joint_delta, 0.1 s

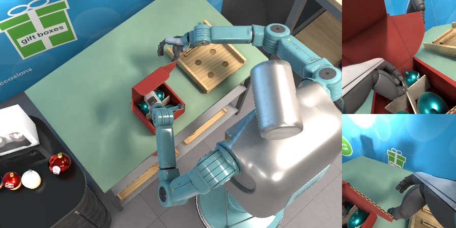R joints 72 15 -74 72 53 -51 66, 605 30 158, -13 49 -86, 99 5 -11, 56, tips 15 11 124, 23 82 125, 7 83 125. L joints 15 24 -24 113 10 -63 37, 501 170 78, 16 -20 -97, -99 -2 -16, 16, tips 16 -33 123, 21 -63 125, 4 -64 125. Torso joints 293. Base. Camera -113 542 1736, 30 -22 -93, -60 -80 0

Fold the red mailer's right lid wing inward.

R488516498550474486536501t501500500i500500500 L496497497485495513499503t499503501i500500500m500500500 B500500500
